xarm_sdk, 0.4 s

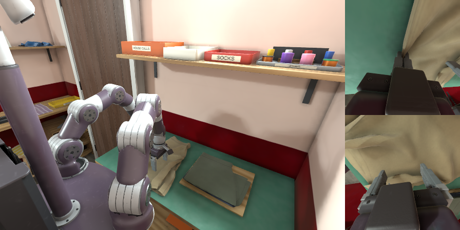R 431 -3 44, 0 0 -100, 100 0 0, 94. L 481 140 23, 0 -16 -99, -1 -99 16, 7. Base. Camera -146 -471 717, 75 50 -43, 56 -83 1
right.set_servo_cartesian([431.4, -3.0, 44.2, -179.9, 0.2, 90.1])
right.set_gripper_position(850)
left.set_servo_cartesian([480.7, 140.1, 22.8, 170.6, 0.2, -0.5])
left.set_gripper_position(61)
base.move(0.0, 0.0, 0.0)

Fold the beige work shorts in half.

right.set_servo_cartesian([430.1, -1.6, 29.1, -180.1, 0.1, 90.1])
left.set_servo_cartesian([480.8, 140.3, 22.8, 170.9, 0.2, -0.5])
left.set_gripper_position(54)
